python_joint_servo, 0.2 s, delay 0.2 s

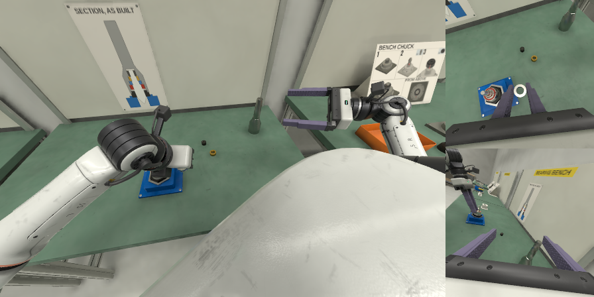R joints -38 36 73 103 -55 77 -79, 325 -522 1027, 87 46 -17, 49 -83 27, 128. L joints 66 2 -71 103 -134 90 45, 435 -142 921, 37 -36 -86, -69 -73 1, 34. Torso joints 332. Base. Camera 130 -52 1301, 52 -45 -73, -65 -76 0
right.servo_j([-0.664, 0.629, 1.276, 1.791, -0.959, 1.345, -1.380])
right.gripper.move(0.128)
left.servo_j([1.152, 0.031, -1.232, 1.801, -2.332, 1.578, 0.792])
left.gripper.move(0.034)
torso.move(0.332)
base.move(0.000, 0.000, 0.000)

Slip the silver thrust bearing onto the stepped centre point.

left.servo_j([1.225, 0.135, -1.124, 1.762, -2.253, 1.617, 0.744])
left.gripper.move(0.000)
